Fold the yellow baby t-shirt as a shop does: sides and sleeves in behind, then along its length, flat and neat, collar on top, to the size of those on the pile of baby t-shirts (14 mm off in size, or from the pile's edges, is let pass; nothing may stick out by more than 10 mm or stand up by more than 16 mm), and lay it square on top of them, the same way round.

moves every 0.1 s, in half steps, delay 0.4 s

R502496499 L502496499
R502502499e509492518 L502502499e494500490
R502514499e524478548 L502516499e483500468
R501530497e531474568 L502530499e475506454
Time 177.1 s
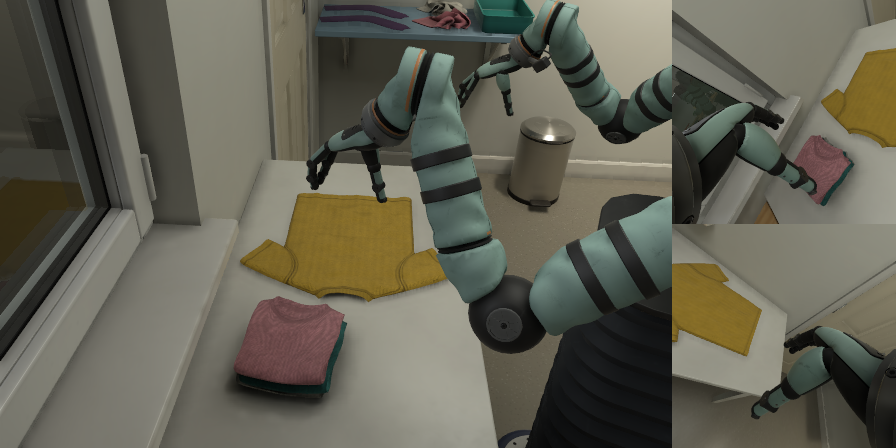C535 R575620524500600500410500543081t513490603i518589604m503590605e648628525 L504608425500600500590500457081t513510603i518411604m503410605e550618373

R500542500e530478566 L501542497e471510447
R500552500e529484557 L499552498e472510445
R502548499e520488546 L499548498e474508453
R502538499e511494538 L502538499e474506464
R503536498e505496532 L503536498e474506469
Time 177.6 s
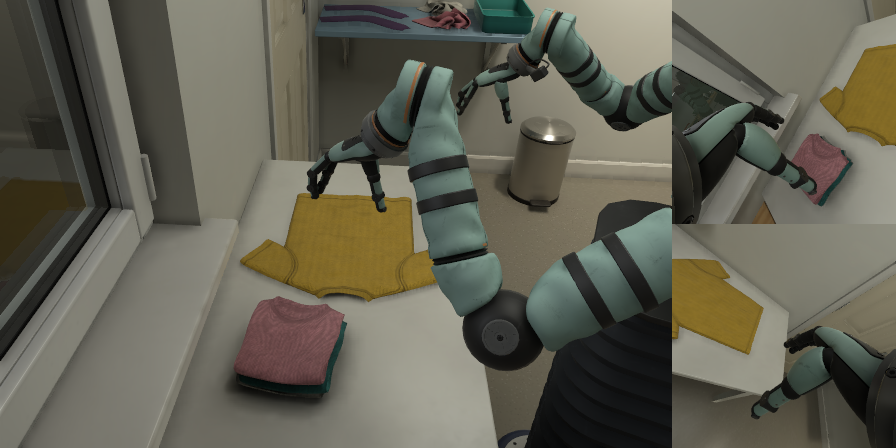C535 R575629524501600500410501543081t513490603i518589604m503590605e654623537 L504617425500600500590500457081t513510603i518411604m503410605e546620364

R503536498e504496530 L503536498e474504469
R502538499e501494530 L502536499e475500470
R502536499e501490530 L501536497e475494470
R502532499e499484529 L501532497e474486469
R503522498e497478527 L503520498e475476473
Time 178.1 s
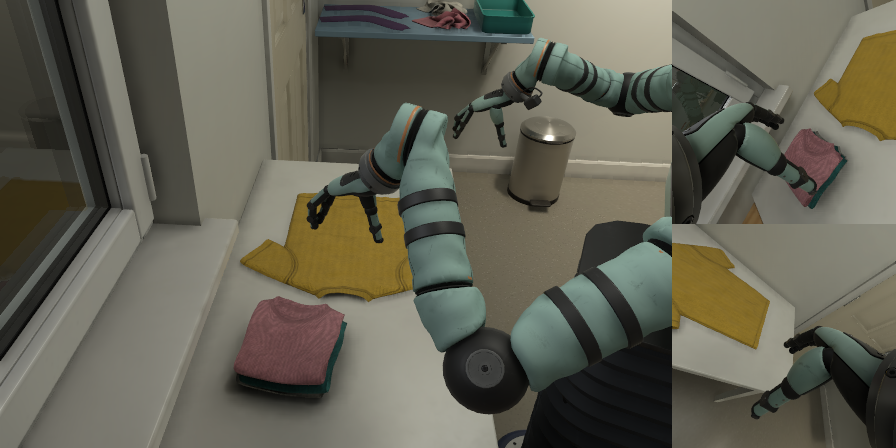C535 R575640524501600500410501543081t513490603i518589604m503590605e658621547 L504628426500600500590500457081t513510603i518411604m503410605e539622353

Re499468517 Le483466480
R503494498 L503494498
hold
R503500498
hold
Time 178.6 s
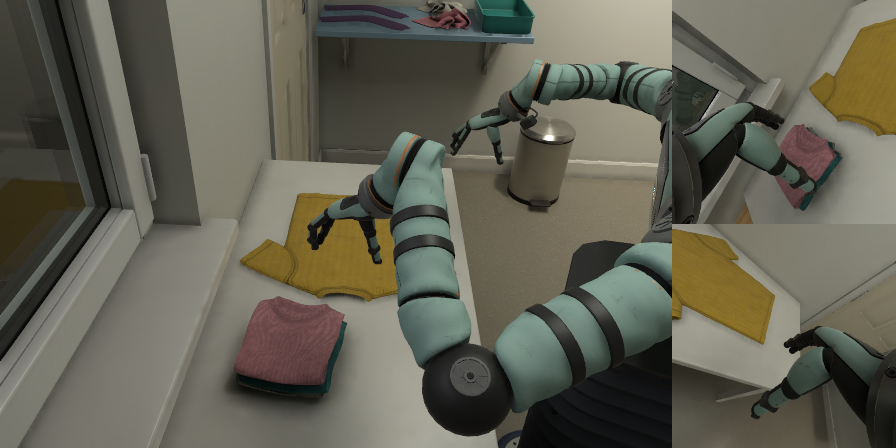C535 R575648524501600500410501544081t513490603i518589604m503590605e659616554 L504636426500600500590500457081t513510603i518411604m503410605e533617345

hold
B502496503
B506487511
B511476520
B516465527
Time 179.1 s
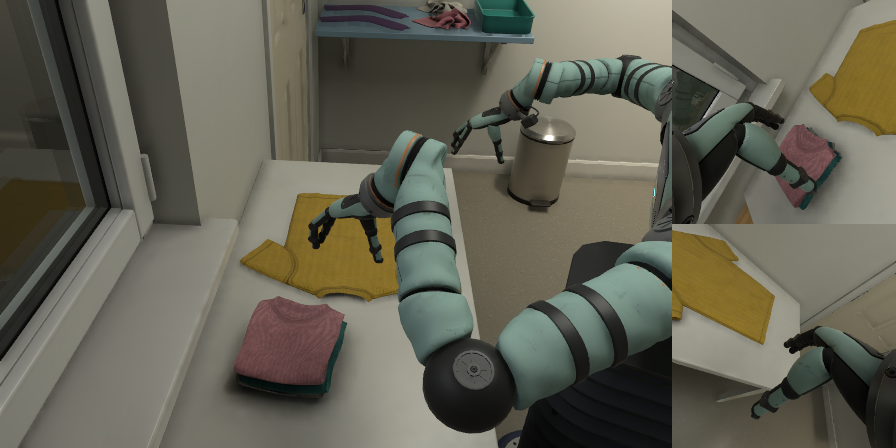C535 R575647524500600500410501543081t513490603i518589604m503590605e659615554 L504635425500600500590500457081t513510603i518411604m503410605e533616345

B520456534
B524450540
B527446544
B528443546
B528443546
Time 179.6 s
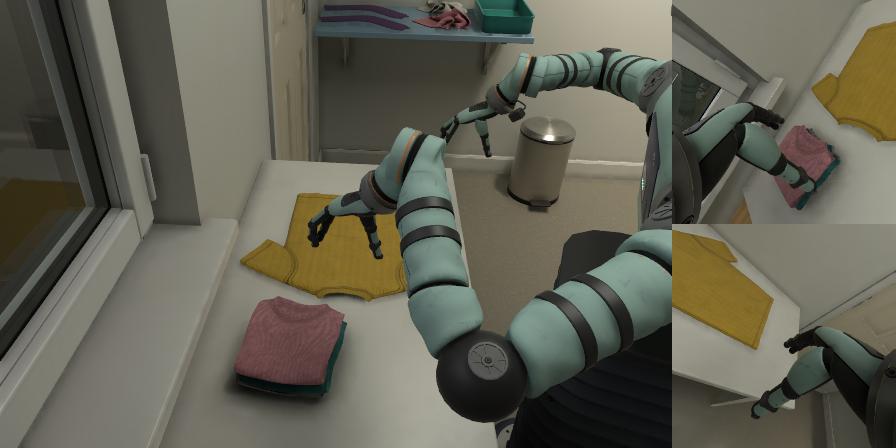C535 R567647534501600500407500536081t513490603i518589604m503590605e648615572 L504635430500600500593500464081t513510603i518411604m503410605e539616353

B527444545
B525448542
B522454538
L502498493 B519461531
B514470523
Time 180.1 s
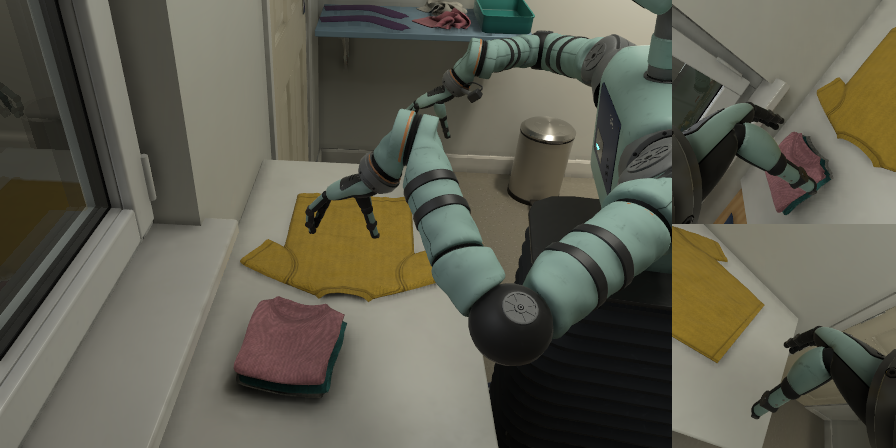C535 R547648554501600500402501519081t513490603i518589604m503590605e620615604 L503635441500600500598500481081t513510603i518411604m503410605e551616370

B509481515
B503492507
hold
hold
hold
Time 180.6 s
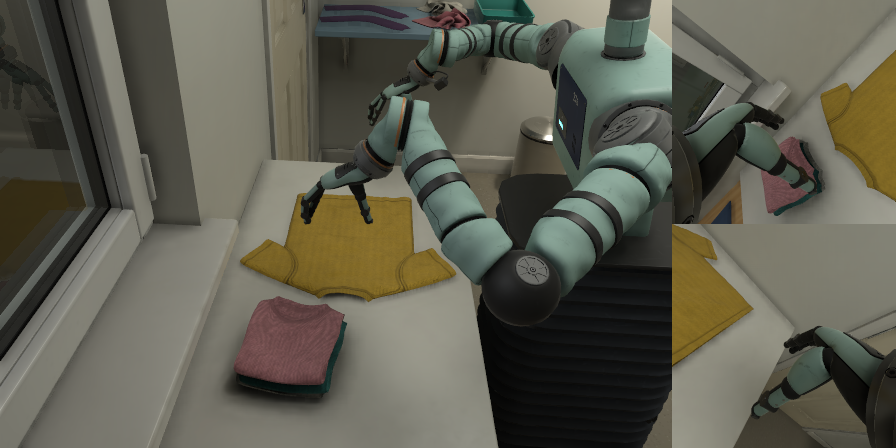C535 R532648565501600500400501508081t513490603i518589604m503590605e600615622 L500635448500600500600500491081t513510603i518411604m503410605e557616381

hold
hold
hold
hold
hold
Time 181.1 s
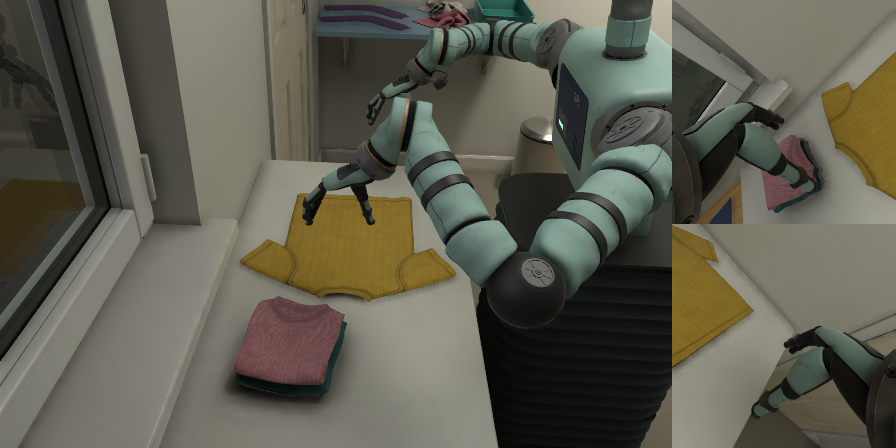C535 R533648564501600500400501508081t513490603i518589604m503590605e600615622 L501635446500600500600500492081t513510603i518411604m503410605e557616382

R495498493t500502500i500499500m500499500 L497500507t500498500i500501500m500501500
R486500488t500508502i500495501m500497500 L489504520t500491503i500506502m500503501
R479502485t500502501i500497501 L484508527t500497501i500504501m500503500
R475504482t500503501i500496501 L483508529t500497501i500504501
R474504478t500502500 L483510531t500499500i500503500m500504500
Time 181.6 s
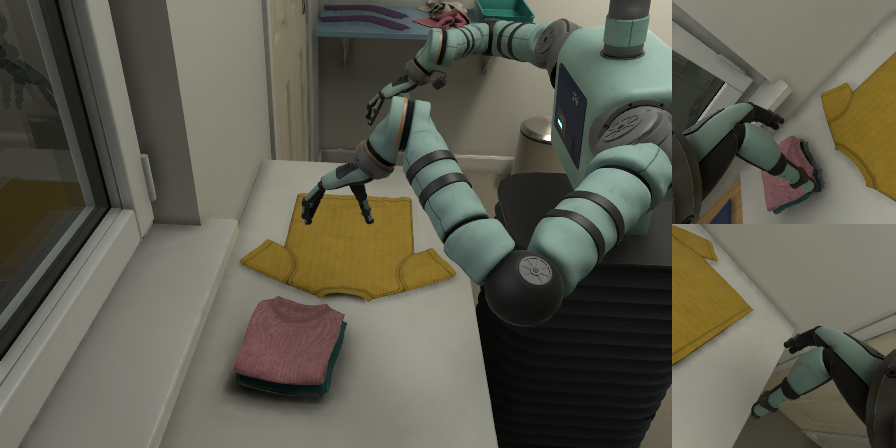C535 R532648564500600500400500508081t513490603i518589604m503589605e599615622 L501636447500600500600500491081t513510603i518411604m503411605e556616382

R472506477t500510501i500493501m500498500 L481512534t500497501i500498500m500501500
R469508475t500503500i500497500m500495500 L478514534t500483502i500505501m500505501
R467508475t500503499i500497499m500495500 L476518537t500497500i500498499m500504500
R463510474t500501499i500498499m500495500 L472522539i500504499
R463514474t500503500i500497500m500495500 L470524540t500503498i500505498m500505499
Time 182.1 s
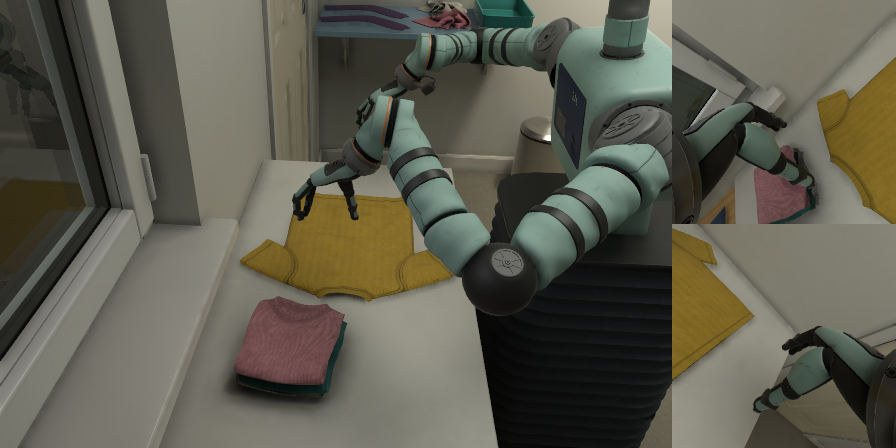C535 R525650559501600500400501509074t513497605i518582606m503586605e590620617 L495639456501600500600499492074t513504605i518420607m503415606e550619390

R463516474500500502500t500504500i500496500m500495500 L470526538t500501499
R461518472t500506500i500495500m500495500 L472526535t500497499i500502499m500505500
R461520472i500496500m500495500 L469528532t500497500i500504500m500505500
R459520473t500505500i500495500m500495500 L468530528t500496500i500505500m500505500
R459522475t500504500i500496500m500495500 L468534524t500496500i500505500m500505500
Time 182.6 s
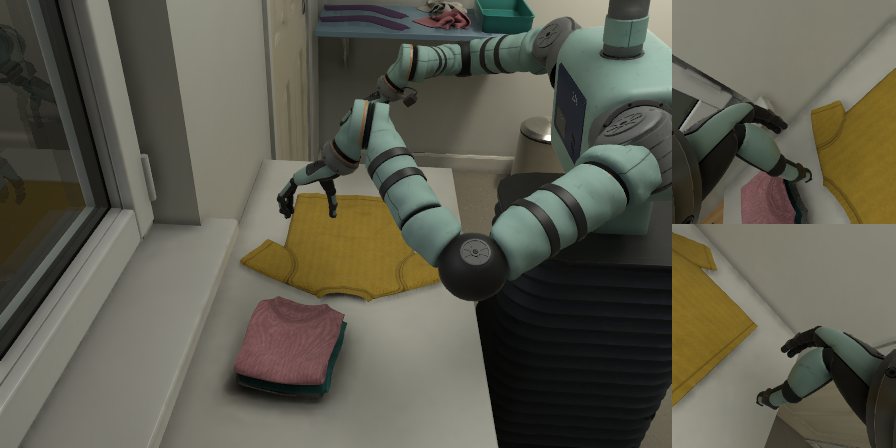C535 R513655551501600500400501508061t513503605i518576605m504578605e580626609 L486647467501600500600499492062t513499605i517426605m504422605e545623402

R461522474t500505500i500495500m500495500 L467534520t500496500i500505500m500505500
R463522476m500495500 L468534516t500496500m500505500
R464522478t500507500i500495500m500498500 L468534512t500496500i500504500m500505500
R466524480t501519497i500487498m500494499 L469536509t500496500m500505500
R466526481t500503500i500497500m500496500 L471536511t500496500i500503500m500505500
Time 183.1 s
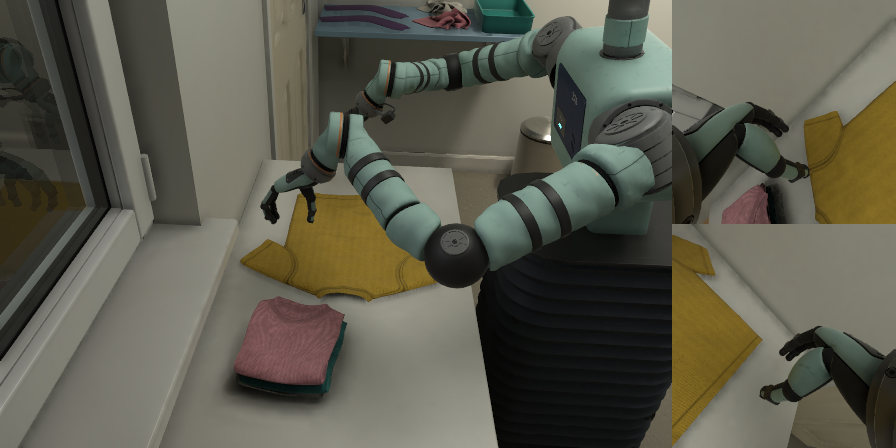C535 R502661545501600500400501509048t513509604i518570605m504571605e572631600 L477655474501600500600499492051t513494605i517432605m504429605e542626412

R469526483t500505500i500496500m500496500 L471536509t500496500m500503500
R471528485t499494501i500503501 L473536507t500496500i500502500m500502500
R475528486m500498500 L477534506t500498500i500501500
R478524488t500497500i500501500m500498500 L478532504t500492499i500506499m500503499
R480522491 L480528503t500498500i500501500m500501500
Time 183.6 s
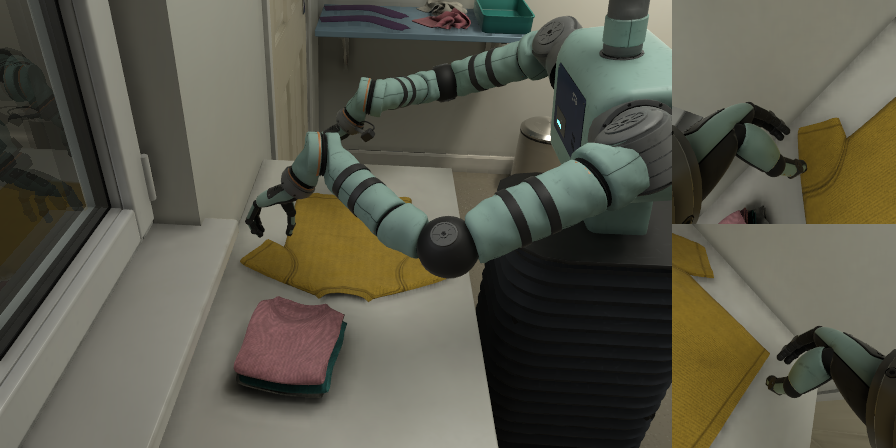C535 R491669539501600500400501508030t513520604i518561605m504564605e567635591 L467667478501600500600499491039t513488605i517436605m504436605e541628420

R482520491i500499500 L484526503t500496500i500502500m500502500
R486516492m500499500 L488522500t500501500i500498500m500500501
R489512494 L490518500i500499500
R495506497 Lt500501500
hold
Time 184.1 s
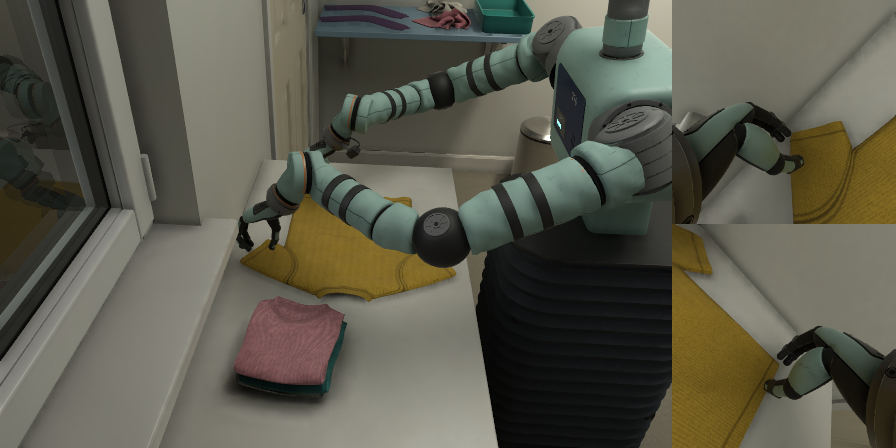C535 R485677536500600500400500508033t513517604i518562605m504562605e564637585 L461676479501600500600499491031t513482604i517439605m504439605e541629427

L504496499
R502496500
hold
hold
R504494499
L504494501
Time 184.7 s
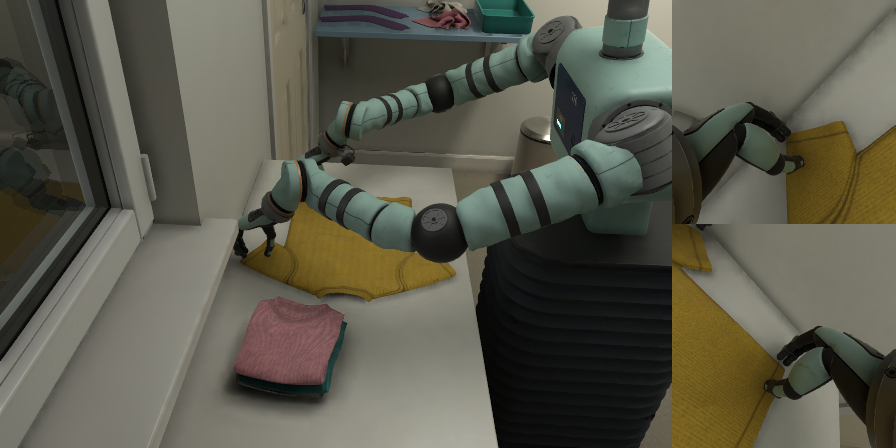C535 R483678536500600500400500508032t513517604i518562605m504562605e563637583 L460678479500600500600500492033t513483604i517438605m504438606e541630429

hold
hold
hold
R502498500 L502498500
R502500500 L502502500
R502504500 L502504500
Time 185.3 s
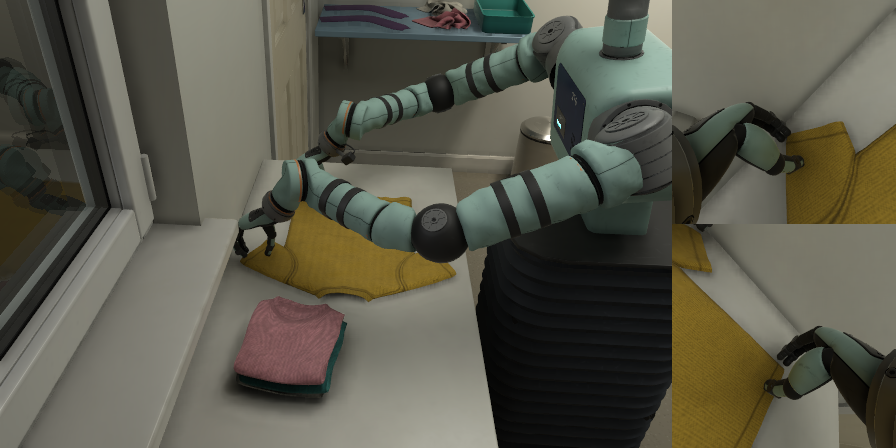C535 R484678536500600500400500508032t513517604i518562605m504562605e563637584 L460678479500600500600500492033t513483604i517438605m504438606e541630429

R502506500 L504506499
R502508502 L504506499
R502506502 L502506500
R502504502 L502504500
R502502500 L502502500
R502500500
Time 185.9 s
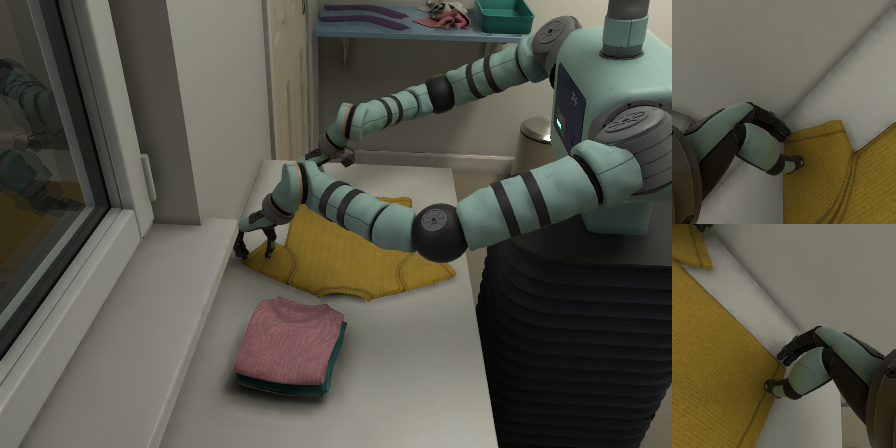C535 R484680536500600500400500509032t513517604i518562605m504562605e564638583 L460680479500600500600500492033t513483604i517438605m504438606e541630429

hold
hold
R502498500 L504498499
R502500500 L504502499
R504502499 L502502500
R504502499 L502500498
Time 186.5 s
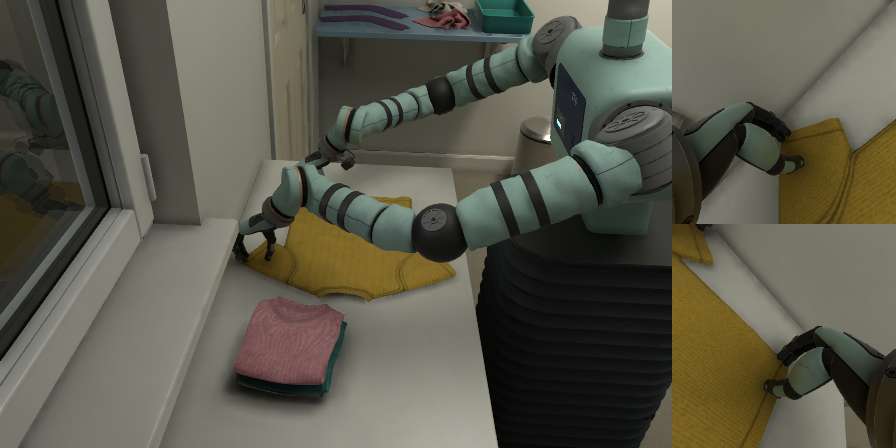C535 R484681536500600500400500508032t513517604i518562605m504562605e564638583 L460682479500600500600500492033t513483604i517438605m504438606e541630430

hold
L504500499
Lt500499500
Li501500501m499500500
hold
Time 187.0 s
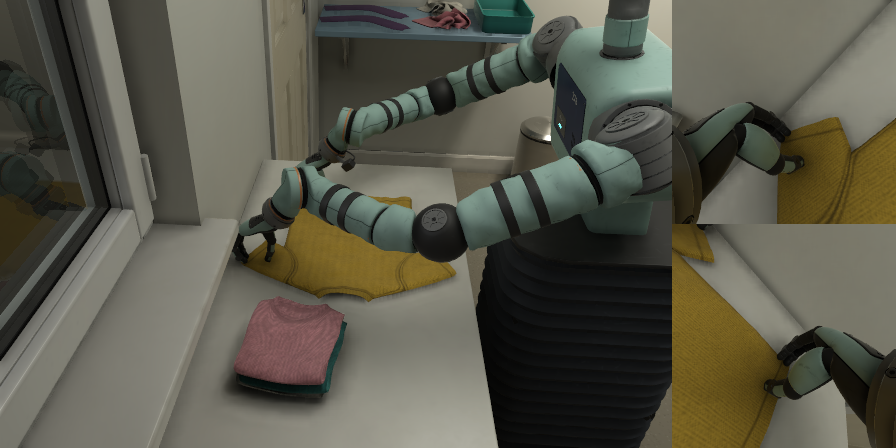C535 R484682536500600500400500508032t513517604i518562605m504562605e564639583 L460682479500600500600500492032t513483604i517439605m504438605e541631430

R502498500501500504500 L504500499500500502500m500500499
R502500500501500506500t500502500i500498500m500498500 L504502499501500506500t500498500i500502500m500502500
R504500499t500508499i500494499 Lt500494499i500505499m500503499
R506500499t501519496i500487497m500494499 L506502499t501486497i499510498m500505499
Rt503530489i499480493m500490497 L506502499t502476493i499516496m500508498
R504500499t504532485i499479491m500487495 L506500497t504469487i499520492m501511496
R506498499t503520491i500486495m500490497 L508498497t503475489i500517493m501510497
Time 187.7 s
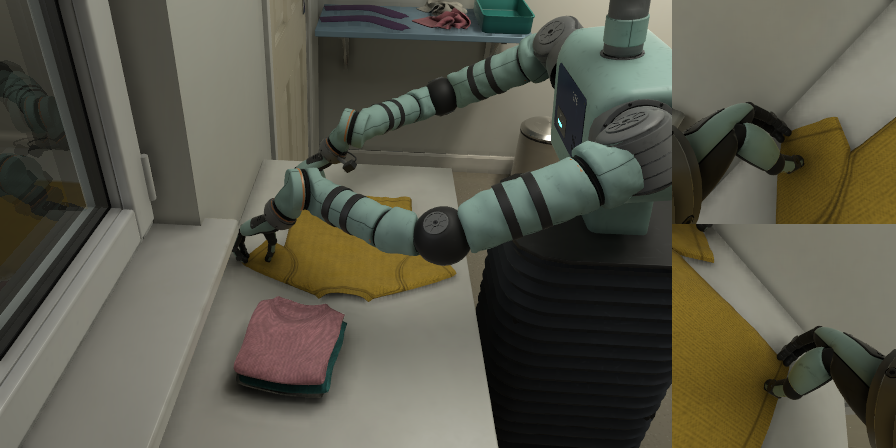C535 R484682536497600501400497508029t513519604i518559605m504560605e565639583 L460682479497600501600503492029t513482604i518440606m503440605e542632429

R508496499t502516493i501487496 L508496499t502484493i500513495
R508496499m500495499 L508496501t501486494i499513496m500504500
R506498499t501515493m500495499 L508498499t501486493m500505499
R506498499t501513495i498488496 L506498499t501486494m500505499
R506498499t501515493i497487495m500494499 L506498499t502483492i500515494m500506499
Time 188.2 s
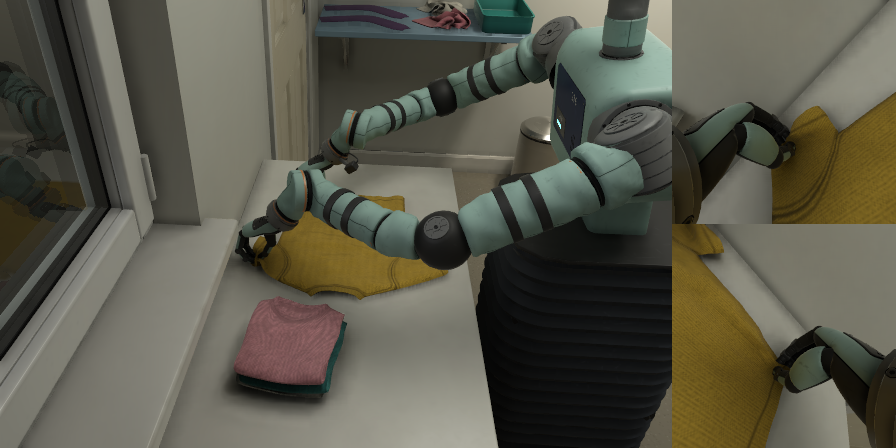C535 R485683536497600501400497509001t514536601i518549603m504550602e566640584 L461683479497600501600503492000t515463600i519451603m504451602e542632428

R506498501t503525485i497480490m501490496 L508500499t503475486i500521490m500509497
R506498501t504528484i498478489m501490496 Lt503474484i499523489m500510496
R506498499t504528483i499477488m500490495 L506500499t503473483i498524488
R506498499 L506500499t503473483m500507496
Rt504529482i498476487m500489495 Lt503472483i498525487
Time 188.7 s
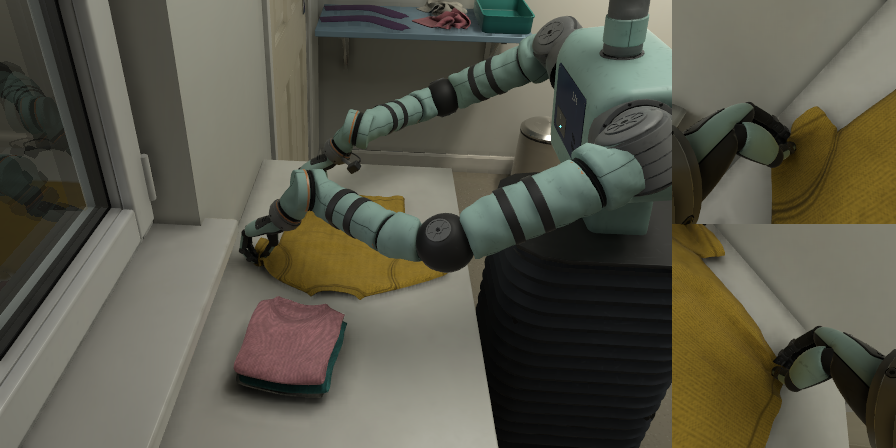C535 R486683536497600501400497508000t513535602i517548604m504548603e566640585 L462683479497600501600503492000t515464601i518451604m504453603e543633427

L504500497m501506497
Lt503471482i498526487
Rt504530482i498475487 Lm501506498
Rm502489495
Lt503470481i497527486m500507497
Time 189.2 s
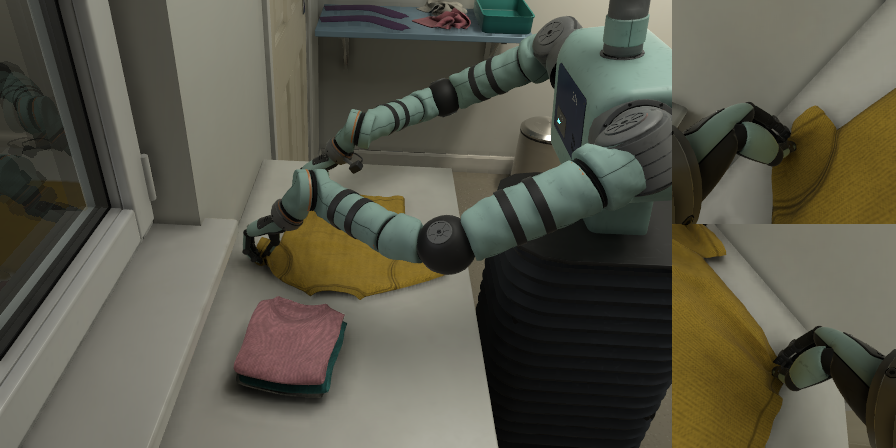C535 R487683536497600501400497508000t514536602i518548605m502546604e567640585 L463682479497600501600503492000t515463602i518451605m504458602e543633426

R502500500t504531481i498474486
Rm501488494 Lm500507496
Lt503469480i497527485
R502498500 L502498500m501507496
R502494500t504532480 L504492499i497528485
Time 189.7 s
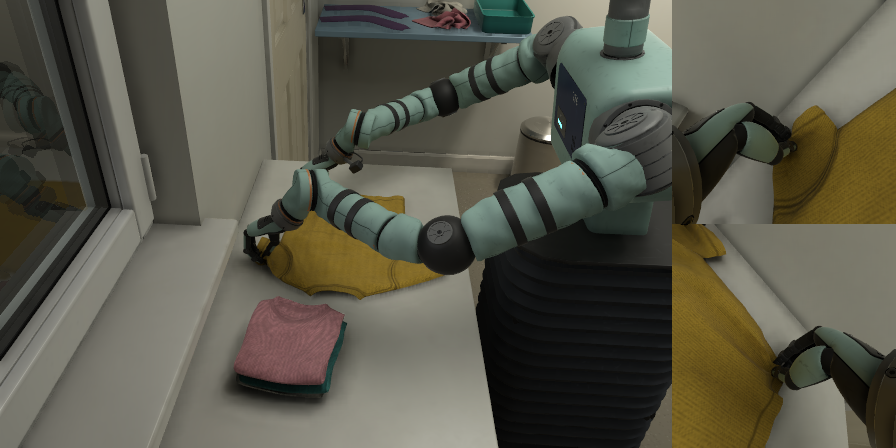C535 R487683536497600501400497508000t514535603i518548605m504546604e567640585 L463682479497600501600503492000t515463602i518452606m504459602e543633426

R500490500500500502500 L504482501498500502500
R500486500501500504500 L504474501499500504500
R502484500501500504500 L508468501501500506500t502468480
R504484501499500506500 L513466502501500506500
R504486501499500508500 L516468501501500506500m498507496
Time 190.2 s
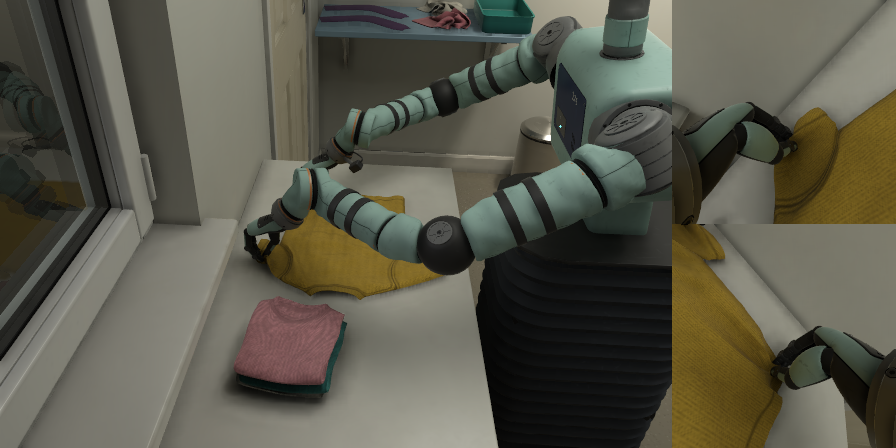C535 R487682536497600501400497508000t515535603i518547605m508546605e567640585 L463681479497600500600503492000t516464603i519452606m507459603e543633426

R502486502501500508500 L522468500501500508500
R502486502501500508500 L526468499502500510500e504500475
R504488501500500510500 L530470497500500510500
R506490499500500512500 L532474498500500510500
R508492501502500512500 L532478498502500510500
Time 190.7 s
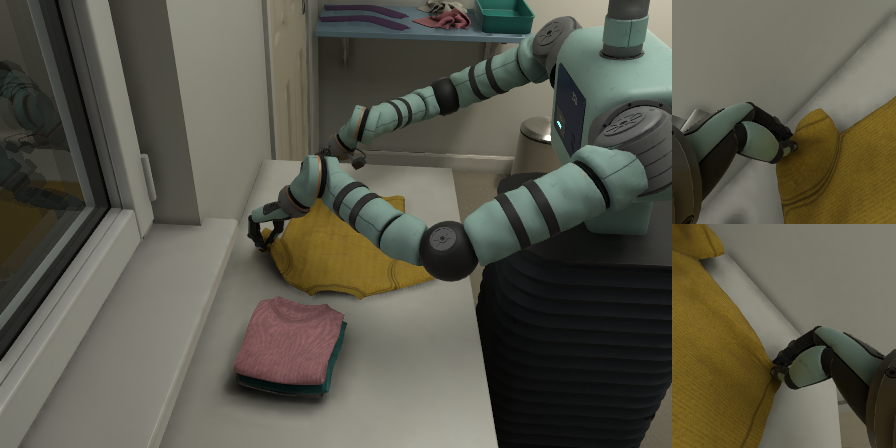C535 R487679537491600501401491508000t515535603i518548605m508546605e568640587 L466673480490600501599510492000t516463603i519452606m506459603e544634421

R508492501502500510500 L532480498502500510500
R508492501502500510500 L532482498502500510500
R508494499502500510500 L532486496499500508500
R508496499500500510500 L530488497499500506500
R508496499499500508500 L526492498501500506500
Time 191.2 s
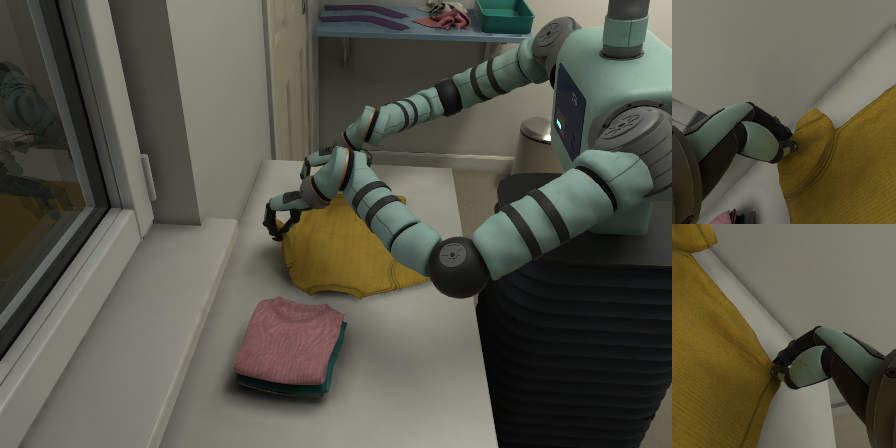C535 R488677537481598502402481508000t515535603i518548605m508546605e570642589 L474666479480598502598520492000t516463603i519452606m506459603e547636414

R506496501501500506500 L522494498501500506500
R506496499501500506500 L518496499501500504500
L510496500
hold
hold
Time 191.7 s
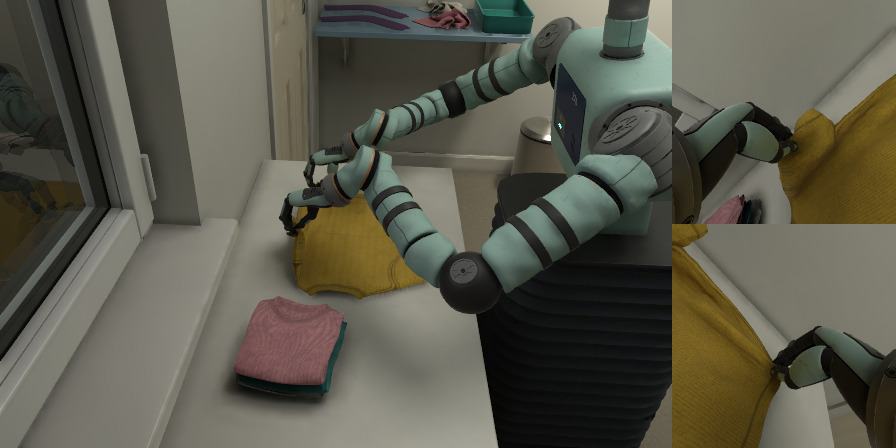C535 R489676537473596502404473508000t515535603i518548606m508546605e573644590 L482664479473596503596527492000t516463603i519452606m506459603e550639410

R504496501500500502500 L508498499501500504500
R506494501501500504500 L516498499499500506500
R508492499501500508500 L522500498499500506500
R510490498501500508500 L524502498501500508500
R510492498500500510500 L528504497502498510500e514510487
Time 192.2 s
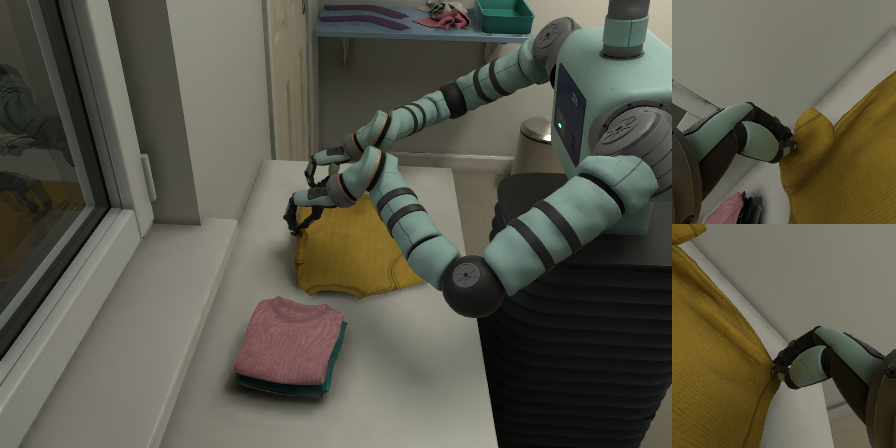C535 R489676537472596503404472508000t515535603i518548606m508546605e574644590 L482664479472596503596528492000t516463603i519452606m506459603e551640409

R510492500500500512500 L530504497500500510500
R512494500502500512500 L530506497500500512500
R514496500502500512500 L532510496502500512500
R514496498500500512500 L532510496502500512500
R514498498500500512500 L530512497500500512500
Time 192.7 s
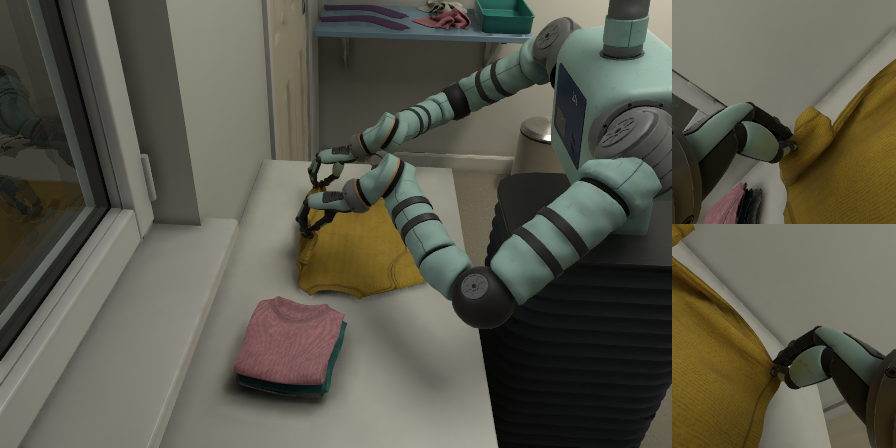C535 R491674537464593503407463508000t515536603i518548606m508546605e577646591 L489665478464593503593536492000t516463603i519452606m506459603e555643406

R512500500502500512500 L528514499500500512500
R514500500502500510500 L526516499500500510500
R514500498500500510500e509502505 L522516498500500510500
R510500498500500510500e507502505 L518514499501500508500
R508502501501500506500 L516512499501500506500
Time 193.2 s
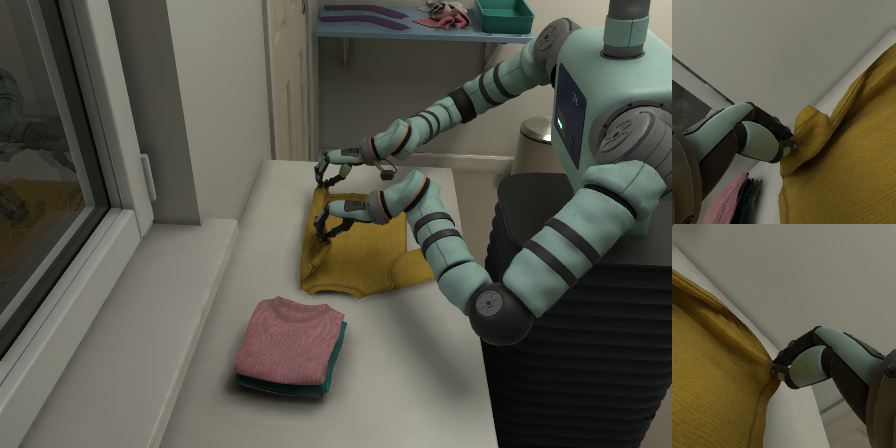C535 R494674536454589504412453507000t515536603i518548606m508546605e581649592 L496669477454589504588546493000t516463603i519452606m506459603e562649403

R508502499501500504500 L514510498501500506500
R506498499 L508504499
R504496499500500502500
hold
hold
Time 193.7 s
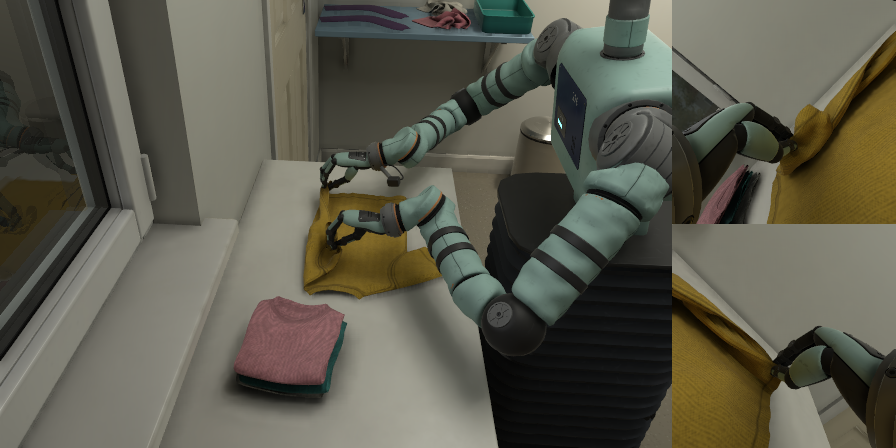C535 R496675536447585504415447507000t515536603i518548606m508546605e584650593 L501673477447585505585553493000t516463603i519452606m506459603e566652402

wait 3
R502498500501500504500 L504498499501500504500
R504500499501500508500 L506500499499500508500
R506500499500500512500 L506502499500500512500i497529484
R506500501500500514500 L508502499502500514500e504502497
R506502501501500516500 L508502499501500516500e506502497
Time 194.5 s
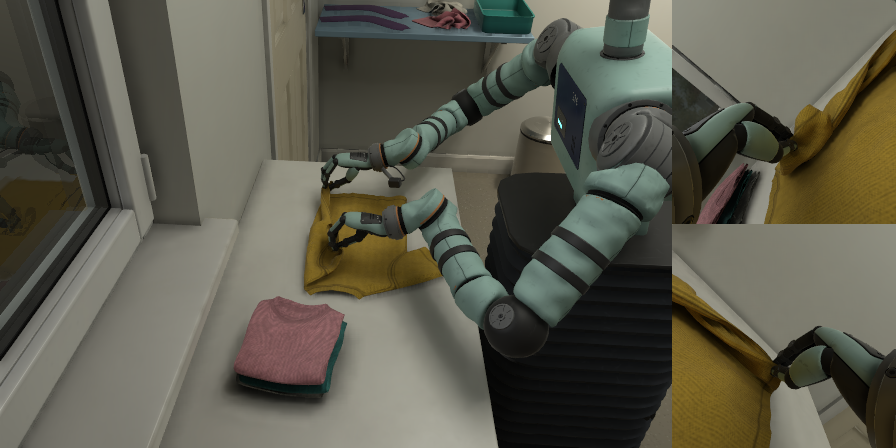C535 R496675536447584505416447507000t515536603i518548606m508546605e584651593 L501673477447585505584553493000t516463603i519452606m506459603e567652402

R506502499501500518500 L508502499501500518500e508504499
R508502499501500518500i497473485 L510504500501500518500
R508502499503500518500 L510506500501500518500
R508502501503500518500 L508504499501500516500
R506502501501500516500 L506502499502500514500
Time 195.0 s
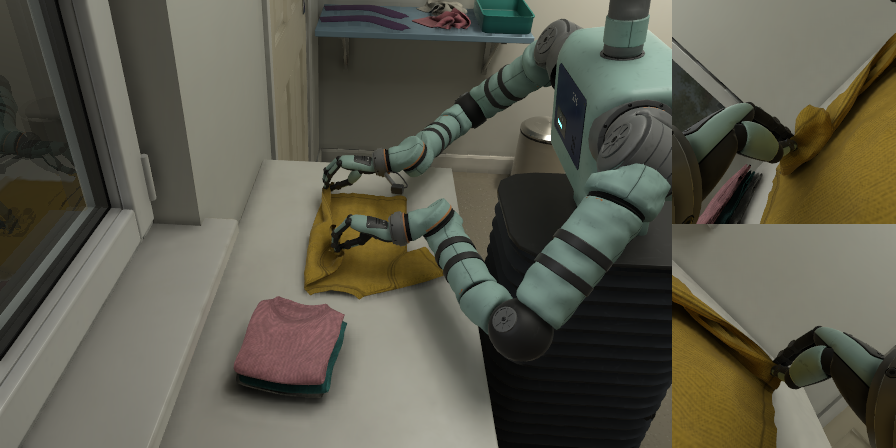C535 R497676536435576505424435506000t515536603i518548606m508546605e588653593 L502674477435576505576565494000t516463603i518452606m506459603e569653401

R506500499500500512500 L506502499502500512500
R506500497501500508500 L506502499500500510500
R504500499501500506500
L502496502500500502500
L502496500
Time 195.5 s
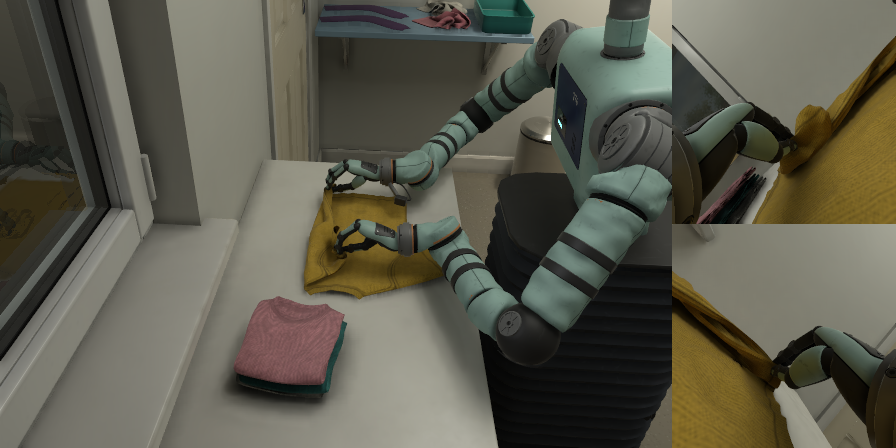C535 R498677536425566506434425505000t515536603i518548606m508546605e591656592 L503676477426567506567574495000t516463603i518452606m506459603e572656401

hold
hold
hold
R502494500t503529483i497476487m496489494 Lt502471482i497527486m498507496
R502492500t500515493i498487494m496496497 L502496500t499486492i498514493m498499499
Rt498494500i499503498m498506499 Lt497507500i499498498m498488502
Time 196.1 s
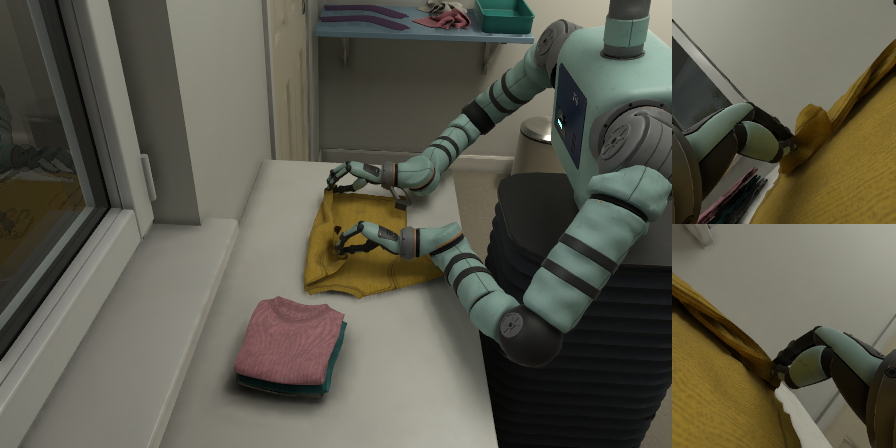C535 R499677536423564506436423505000t515536603i518548606m508546605e592656592 L504676477424564506564576495000t516463603i518452606m506459603e572656401

Rt498485502i500510500m500511501 Lt497516502i500491499m499484503
Rt499483502i500511500m500511501 Lt497519502i501490499m499482503
Ri500508501 Lt498514502m499491501
Rt500495500m500502500 Lt499505500i500497500m499497500
Rt500499500m500501500 L502496500t500501500
R508498499500500498500 L508496501500500498500
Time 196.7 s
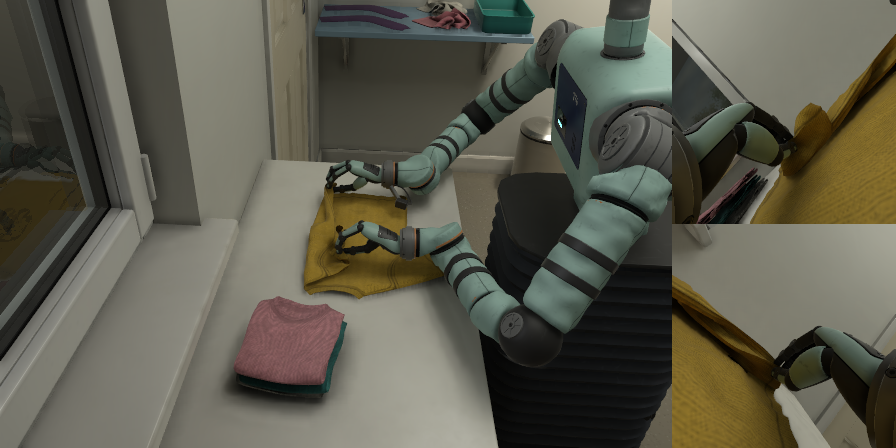C535 R499676536423564506436423505013t513528604i518553605m504554605e592656592 L504676477424564506564576495012t514471603i518447605m504447605e572656401

R514496500499500496500 L516496499499500496500
R522496498499500494500 L526496498499500494500
R528496497499500492500 L532496496501500492500
R532496496500500488500e508498509 L536498496500500490500e511502492
R532494496500500486500e508496509 L538496497498500488500
